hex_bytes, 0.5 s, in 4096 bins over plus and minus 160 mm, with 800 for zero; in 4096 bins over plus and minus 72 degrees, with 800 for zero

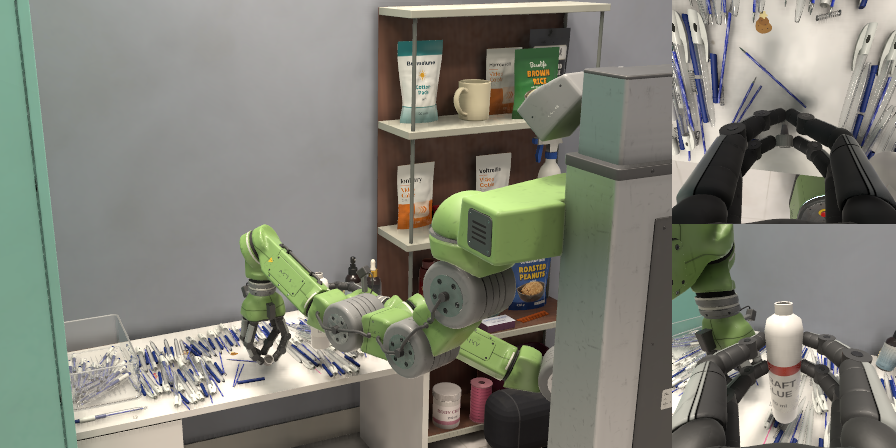R -36 707 1756, -76 9 64, 64 -1 77, 34, tips 19 -24 146, 18 26 146, -18 25 146, -18 -24 146. L -166 827 1732, -1 100 2, 86 0 50, 0, tips 18 8 146, 18 -5 146, -18 -16 146, -18 18 146. Camera 867, 0 29 96, 100 1 0

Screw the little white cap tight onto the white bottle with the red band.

800800800800800800D8E8008008008008008008008008008008008007DF7F68047DC923859FFF800800800800800800800800800800800800
